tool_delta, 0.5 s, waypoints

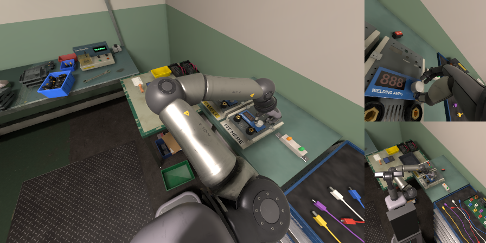R 337 419 303, 0 100 0, 100 0 -3, 30, tips 12 18 104, 20 60 105, 5 60 105, -9 33 55. Base. Head -26 54. Camera 504, 0 81 59, 100 0 0

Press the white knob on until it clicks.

R500500498500500500487t500507500i500492500m500492500r500500501 B500500500
